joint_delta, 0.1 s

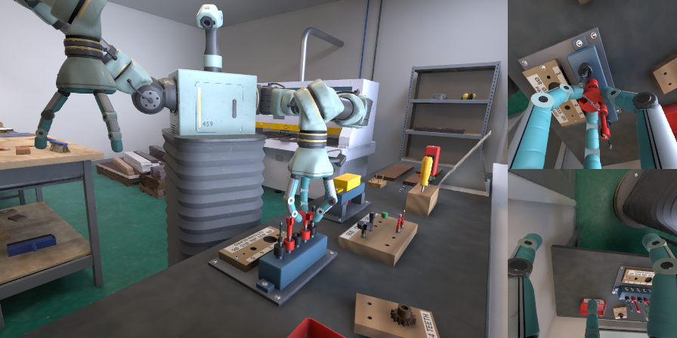R joints -18 133 15 118 -77 78 101, 381 -357 272, 0 0 -100, 0 100 0, 142, tips 0 -82 147, 71 41 147, -71 41 147. L joints 85 17 -85 84 -133 114 63, 540 47 121, 1 0 -100, 83 55 1, 28, tips 0 21 145, 19 -11 146, -19 -11 146. Torso joints 399. Base. Camera 994 -314 345, -87 44 -22, 44 90 3

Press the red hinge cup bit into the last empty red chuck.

R497501501497501500499500 L485498496495494488503485t500477488i469518478m530516480 B500500500
